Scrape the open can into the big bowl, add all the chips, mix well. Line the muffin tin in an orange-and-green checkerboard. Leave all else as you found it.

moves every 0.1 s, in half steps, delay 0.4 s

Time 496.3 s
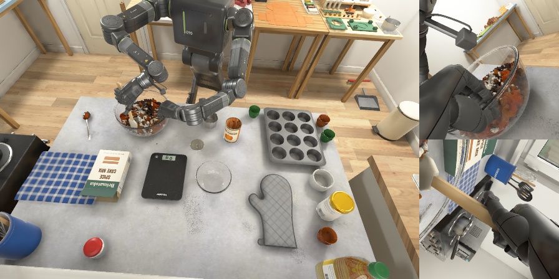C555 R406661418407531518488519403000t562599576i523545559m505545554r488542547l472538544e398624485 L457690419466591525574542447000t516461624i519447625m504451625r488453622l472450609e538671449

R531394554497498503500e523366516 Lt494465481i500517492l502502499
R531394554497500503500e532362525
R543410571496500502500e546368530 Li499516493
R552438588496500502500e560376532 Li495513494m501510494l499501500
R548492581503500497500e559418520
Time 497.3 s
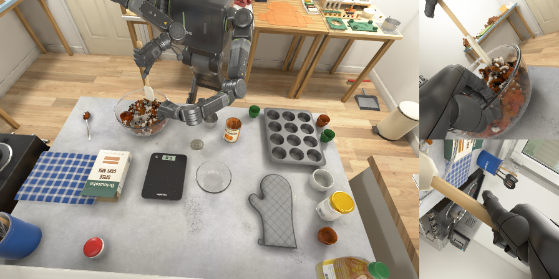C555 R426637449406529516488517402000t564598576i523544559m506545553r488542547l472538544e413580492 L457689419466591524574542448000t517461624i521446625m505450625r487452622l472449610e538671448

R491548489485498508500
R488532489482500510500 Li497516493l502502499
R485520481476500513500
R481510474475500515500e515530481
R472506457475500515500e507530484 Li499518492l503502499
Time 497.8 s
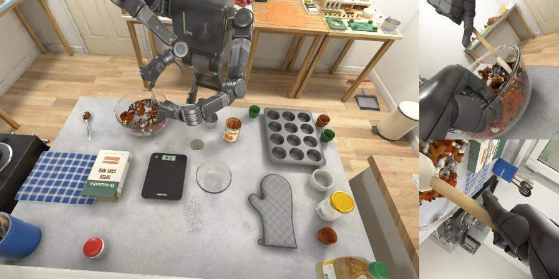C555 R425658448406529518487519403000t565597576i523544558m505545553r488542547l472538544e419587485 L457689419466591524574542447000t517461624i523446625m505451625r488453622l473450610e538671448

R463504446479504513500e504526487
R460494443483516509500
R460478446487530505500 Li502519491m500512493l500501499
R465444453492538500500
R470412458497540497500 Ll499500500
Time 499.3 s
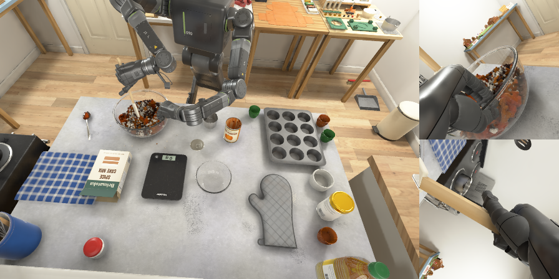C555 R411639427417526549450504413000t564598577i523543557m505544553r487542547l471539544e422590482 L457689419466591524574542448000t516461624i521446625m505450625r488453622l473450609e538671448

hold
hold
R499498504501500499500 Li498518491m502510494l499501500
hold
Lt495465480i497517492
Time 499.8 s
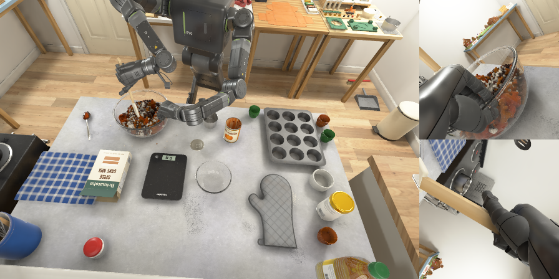C555 R411639427417526549450504413000t564598577i523543557m505544553r487542547l471539544e422590482 L457689419466591524574542448000t515461624i521445626m502451625r488453622l473450609e538671448

Li495515494m503508496r500501499l501501500
hold
Lt492465480i495517493l502502499
R483492500500504500500 Li496519491m501511493r500502499
R438472493504514498500
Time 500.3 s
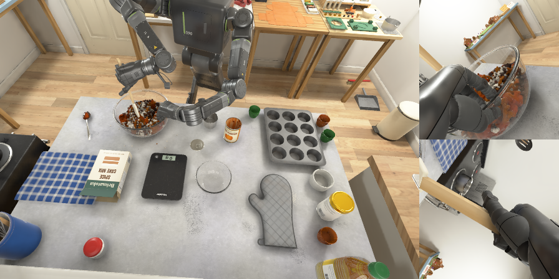C555 R411639427417526549450505413000t564598577i523543557m505544553r487542547l471539544e422590482 L456689418466591524575542448000t519461624i526445626m502452624r488454622l472451609e538671448

R402468487506520500500
R409502486500514506500 Li495518492m503508495l502501500
R446550487495504511500
R487586496495500511500 Li497519491m502509495
R510594507e512558476 Li501520491m501512494
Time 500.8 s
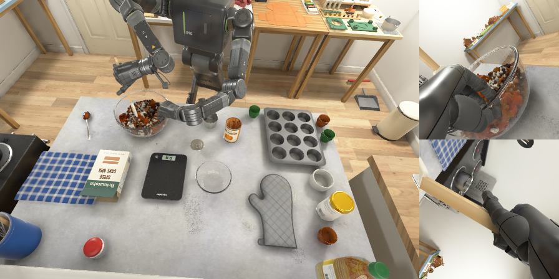C555 R404636426420525555445507417000t564598577i523543557m505544553r487542547l471539544e419591483 L457689419466591524574542448000t518461624i524445626m502452624r487454622l473451609e538671448

R516586512501498499500e509548481
R513568512504498490500e502534489
R513550512508498483500
R516538512511500480500 Lm503511494l500501499
R523526516515500476500
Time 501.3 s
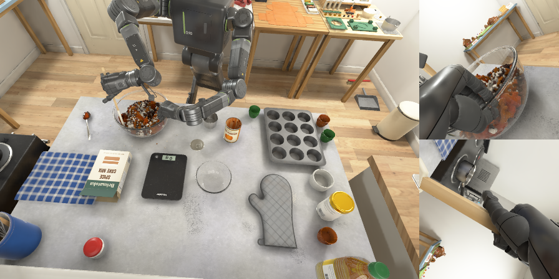C555 R396651425421521558441502419000t564598577i523543557m505544553r487542547l471539544e419602479 L457690419466591524574542448000t515461623i520445626m502451625r487453622l474451610e538671448

R532518522516500474500
R549514530516498477500
R562508536515498481500
R569496540
R569476540508498491500 Li499519491l499501500
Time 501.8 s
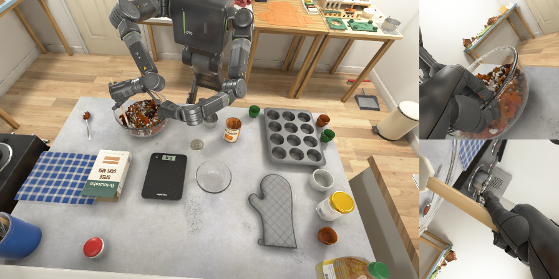C555 R401660427425529559442514420000t562599576i523544558m505545553r487542546l472539544e417605479 L457690419466591524574542448000t515461623i520446626m502451625r487453622l473451609e538671448

R562440536503498497500e523454508
R556410534501498501500e537426516
R550392531499498504500e550406525
R556394534497498506500e562406531
R575412543496500504500e580416532
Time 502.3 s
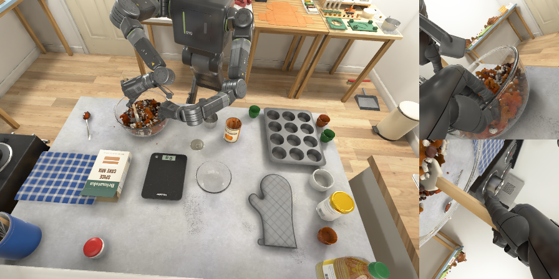C555 R414659434427531561443521421000t563599576i523545560m506545554r488541547l472538544e420600479 L457689419466591525574542448000t516461624i522446626m502451625r487453622l473450609e538671448

R586448551497500503500e586438526
R572504543503500494500
R545552528508500488500 Lm503510493l501502499
R507588510507502487500e482562464
R486598498503502494500e475576460
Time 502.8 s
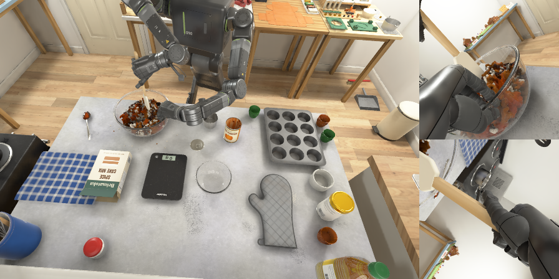C555 R430636442424528559443516419000t564598576i523544559m506545553r488541547l472538544e437579486 L457689419466591524574542448000t516462624i523446626m502452625r487453622l473450609e538671448

R480586495497502503500e485570466
R484564496493500510500
R487544496491500516500
R483530495489500517500
R476518491487500523500e525522491
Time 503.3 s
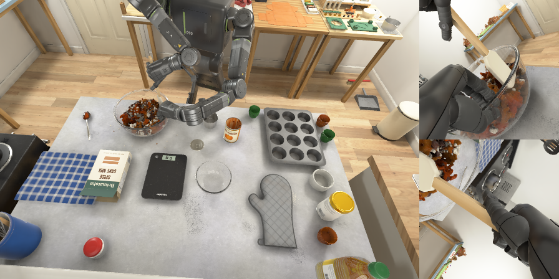C555 R437652446426530560444522420000t565598576i523544559m506545553r488542547l472538544e436591479 L457689419466591524574542448000t517462624i523446626m505451625r487453622l474451609e538671448

R464510485487500526500e522516494
R450506477488500524500e507520493
R437500471489500520500e484522493 Li496520490m500510494
R430490467492504514500e469522495
R428470468495506509500e459512500
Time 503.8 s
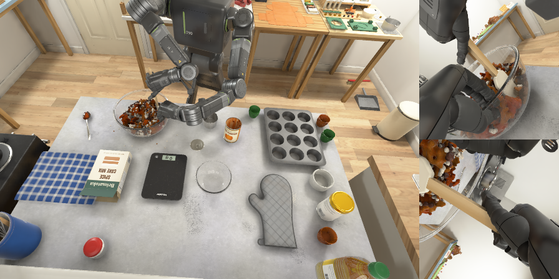C555 R433661444422525558442508419000t566597577i523543557m505544553r487542547l471539544e439596477 L457689419466591524574542448000t517462624i523446626m505451625r487453622l473451609e538671448

R436436472497506503500e454488508
R443406476499506499500e452468518
R447390477500506497500e458460524
R440394488503506497500e456462527 Lt495464480i496521489l501501500
R411412512504504496500e436454539
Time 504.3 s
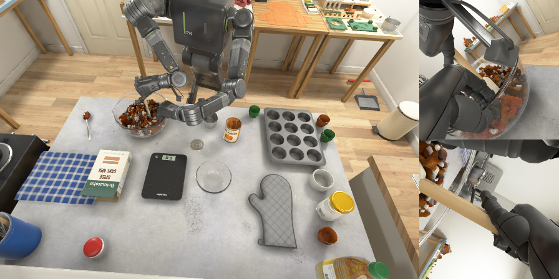C555 R419658436421522558441503419000t566596577i523542557m505544553r487542547l471539545e430598477 L456689419466591524574542448000t517461624i523445626m505451625r487454622l474451609e538671448

R398446533504504498500e421470541
R422498531504502507500
R465548514503500514500
R503584503500500514500
R518594501499500507500
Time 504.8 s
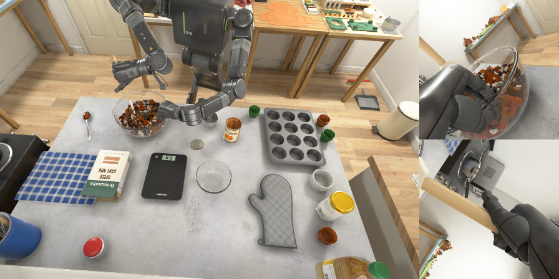C555 R402636434425524562438508422000t565597577i523543557m505544553r487542547l471539544e415587486 L457689419466591524574542448000t517461624i522445626m505451625r487454622l474451609e538671448

R520588502500500497500
R514570502500500489500e502540486
R514550502498500482500e498524493
R516538504499500477500e493514499
R513526504499498472500e482506505
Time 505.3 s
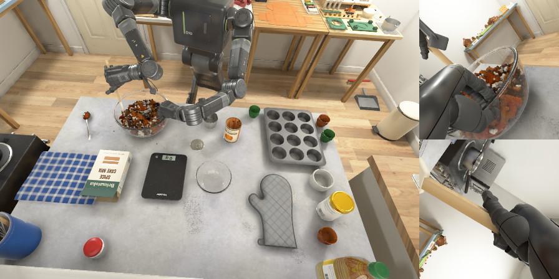C555 R397651437424517563437505422000t564598577i523543557m505544553r487542547l471539544e414599481 L457690419466591524574542448000t517461624i522446625m505451625r487454622l474451609e538671448

R517518502501498470500e483500506
R540516502501498473500
R564508500501498479500e528494491
R579494501501498484500e542490487 Ll499501500
R579472501501498490500e545482490
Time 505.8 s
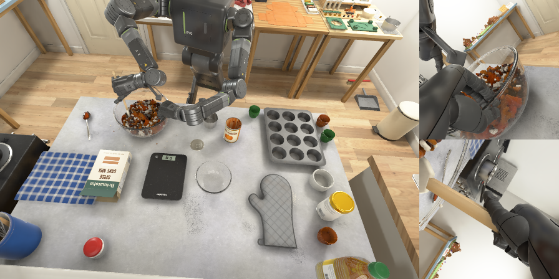C555 R400661437428530562438513422000t563598577i523544558m505545553r487542547l471539544e412602481 L457689419466591524574542448000t517461624i522446625m505451625r487454622l474451609e538671448

R571438501501498499500e545472496
R564406500500498503500e554448504
R557390501500498506500e565430512
R547394503500500503500e563428518
R521422504500500497500
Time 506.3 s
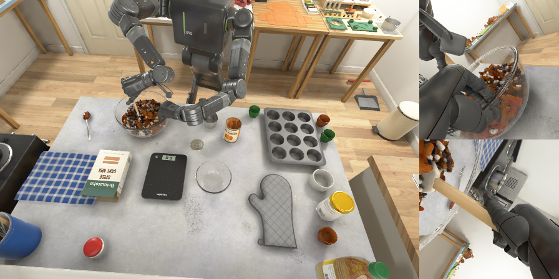C555 R415660436430535563439518423000t563598577i523544559m506545554r488542547l472538544e421599479 L458689419466591524574542448000t517461624i522446625m505451625r487454622l474451609e538671448

R494468503500500486500 Lt496464480i497521490l501501499
R470538505499500466500e432524502
R470590505499500455500
R490610505497500456500
R519598504499500472500
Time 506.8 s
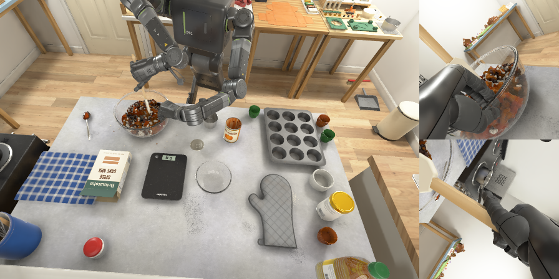C555 R426638435429533562439516422000t564597577i523544559m506545554r488542547l472539544e430586482 L457689419466591524574542448000t517461624i522446625m505451625r487454622l473451610e538671448

R537570502500500497500e518556473
R540544502501500523500e547556467
R537522502503500538500e570544470
R527510503503498544500e588520476 Li497522489r501502499
R511500502503498547500e593506483
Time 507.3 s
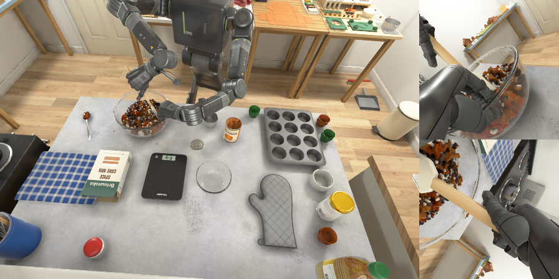C555 R424659436441552562446532422000t564598577i523544559m506545554r488542547l472539544e419598480 L457689419466591524574542448000t517461624i522446626m505451625r487454622l474451609e538671448

R494494503503500549500e585502492
R476494505504502548500e572508494
R459492505504502542500e545510496
R441484507502500530500e501502499
R427466508500500517500e462486505
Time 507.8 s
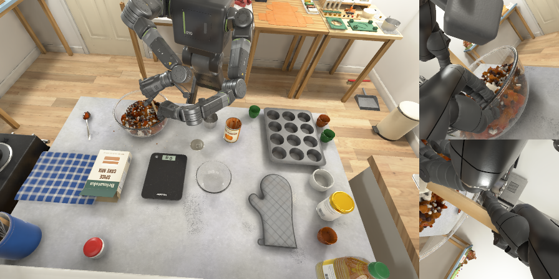C555 R430662435428533562439515422000t566597576i523543557m505544553r487542546l471539544e436602475 L457689419466591524574542448000t517461624i521446626m505451625r488454622l474451609e537671448

R427434508500502506500e438464516
R432408508499502499500e436448525
R439390506497502497500e437438534
R448400506497502497500e449448534
R470438505
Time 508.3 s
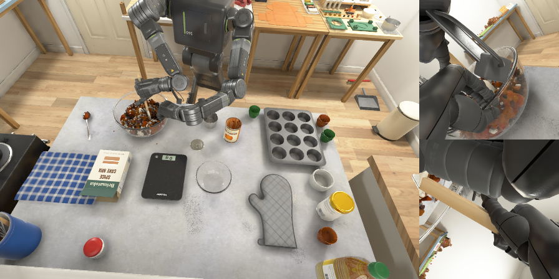C555 R420658435424518562438506422000t566597576i523543557m505544553r487542546l471539545e434598477 L456690419466591524574542448000t517461624i521445626m505450625r488454622l474451609e537671448

R489474503
hold
hold
hold
Lt497465480r500501500l502501499
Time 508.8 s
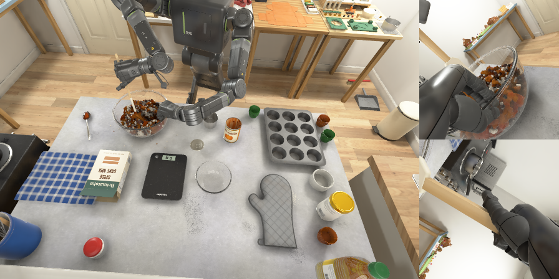C555 R408638436425522563437508422000t565597576i523543557m505544553r487542546l471539544e423588483 L457690419466591524574542448000t517461624i521445626m505451625r488454622l474451609e538671448

hold
hold
Lr500502499l500499500
hold
hold
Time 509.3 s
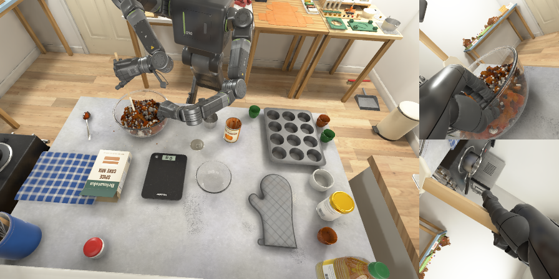C555 R408638436425521563437507422000t565597576i523543557m505544553r487542546l471539544e423588483 L457690419466591524574542448000t517461624i521445626m505451625r488454622l475451609e538671448

Lr501502499l498500500
hold
hold
hold
hold
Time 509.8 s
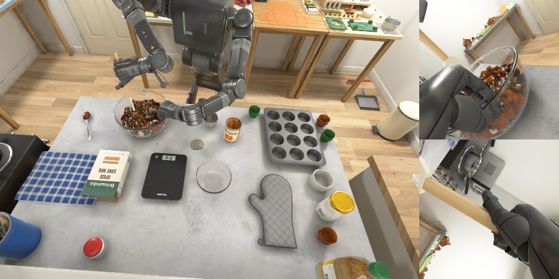C555 R408638436425521563437507422000t565597576i523543557m505544553r487542546l471539544e423588483 L457690419466591524574542448000t517461624i521445626m505451625r487454622l475450609e538671448

hold
hold
hold
hold
hold
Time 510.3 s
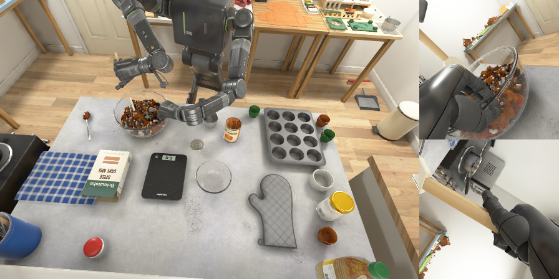C555 R408638436425521563437507422000t565597576i523543557m505544553r487542546l471539544e423588483 L457690419466591524574542448000t517461624i521446626m505451625r488454622l473450609e538671448

hold
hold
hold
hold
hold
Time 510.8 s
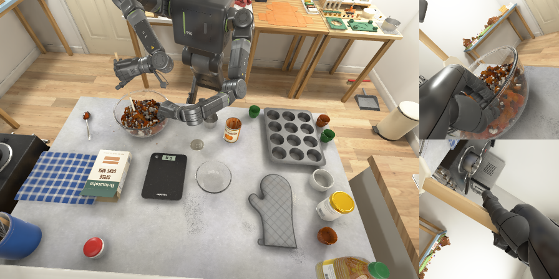C555 R408638436425521563437507422000t565597576i523543557m505544553r487542546l471539544e423588483 L457690419466591524574542448000t517461624i521446626m505451625r488454622l473450609e538671448

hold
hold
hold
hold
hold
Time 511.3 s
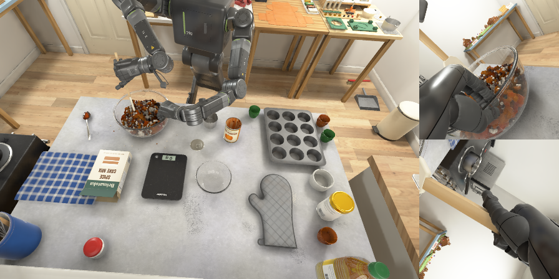C555 R408638436425521563437507422000t565597576i523543557m505544553r487542546l471539544e423588483 L457690419466591524574542448000t517461624i521446626m505451625r488454622l473450609e538671448

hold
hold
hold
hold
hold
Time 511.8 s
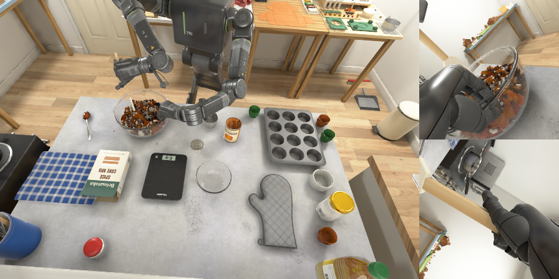C555 R408638436425521563437507422000t565597576i523543557m505544553r487542546l471539544e423588483 L457690419466591524574542448000t517461624i521446626m505451625r488454622l473450609e538671448

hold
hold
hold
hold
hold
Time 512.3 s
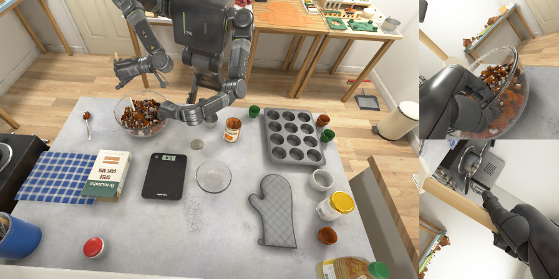C555 R408638436425521563437507422000t565597576i523543557m505544553r487542546l471539544e423588483 L457690419466591524574542448000t517461624i521446626m505451625r488454622l473450609e538671448

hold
R453482491500498494500
R415474480498496493500
R415498483496496502500 Lt498465480i498523488l502501500
R450542494498496511500 Lm500510495l500501500
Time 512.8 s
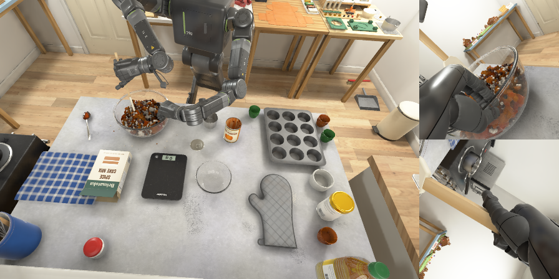C555 R408638436425521563437507422000t565597576i523543557m505544553r487542546l471539544e423588483 L457690419466591524574542448000t517461624i521446626m505451625r488454622l473450609e538671448

R490580502499498513500
R511596505e517560467 Lm499510494l501501500
R517590505499500499500 Lm498512493l503501499
R514572505500500492500
R514554505502500483500 Lm501509495
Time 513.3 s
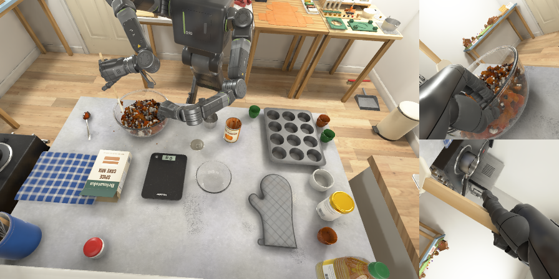C555 R395641433423520561439505421000t565598576i523543557m505544553r487542546l471539544e417592483 L457689419466591524574542448000t517461624i521446625m507450625r488454622l473450609e538671448

R516540507504500479500 Li499522489l500499500
R519528507505498474500
R521520506505498472500
R541516509505498472500 Lm500510494l498499500
R561510511505500477500
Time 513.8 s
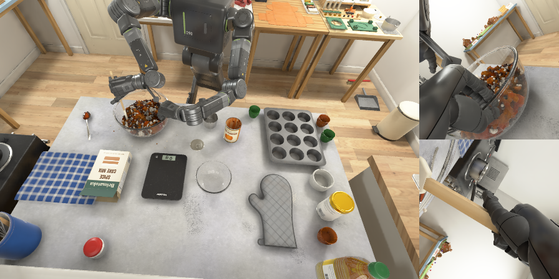C555 R399659433424523561439508421000t564598576i523543558m505544553r487542546l471539544e417601480 L457690419466591524574542448000t517461624i521446625m505451625r488454622l475451608e538671448

R575500513504498484500e531494491
R578480513e534486493 Li500520490m497512493
R573446513503498497500e527482498
R563414512501498501500e530462506
R556392511500498506500e547436514 Li500519490m499510494
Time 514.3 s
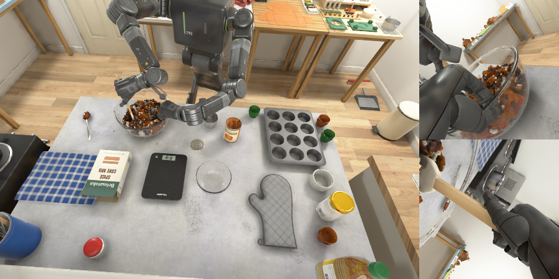C555 R407663434429534562441519422000t563598577i523545559m505545554r488542547l472538544e418601479 L458689419466591524574542447000t518462624i520447625m508451625r488454622l473449609e538671448

R551390513500498506500e561422522
R541416512500500500500e553438520
R529452508503500491500 Li498521489m501508496
R509516505504500476500e476514496
R496572504506500462500e434560482
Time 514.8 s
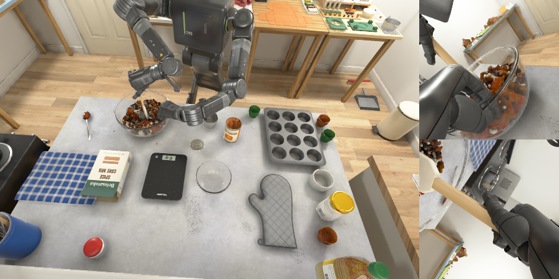C555 R423646436427531561441516421000t564598577i523544559m506545554r488542547l472538544e429589481 L457689419466591524574542448000t517461624i520447625m504451625r488454622l473449609e538671448

R500596506505500466500e438580475
R517588505502500480500e478572474
R527570506499500504500e522550477
R526554508496500519500e549534477
R513538507495500528500e558522483
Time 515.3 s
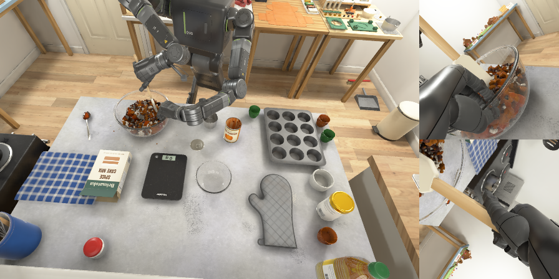C555 R428647437433541562445528422000t564597577i523544559m506545554r488542547l472539544e423593480 L457690419466591524574542448000t517461623i521446625m502451625r488454622l473449609e538671448

R502524504497500530500e559514487
R490514502497500535500e561508491
R480504501496500540500e562506493
R467500500497500541500e549510494
R452498499497500538500e530514495
